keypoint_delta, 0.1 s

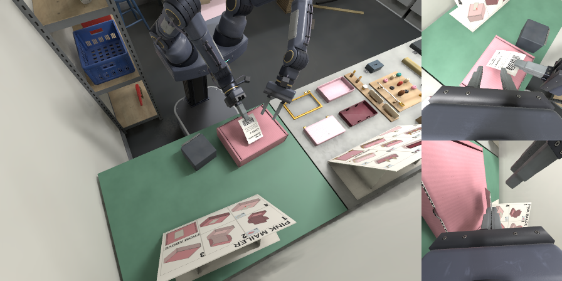R 126 781 501, 46 41 -79, 21 -91 -35, 0. L 215 743 492, -35 74 -57, -85 0 53, 40. Base. Camera 1754, -3 89 45, 100 3 0

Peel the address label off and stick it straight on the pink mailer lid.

R503500501499505501501496498 L500500500500500500500500500 B500500500
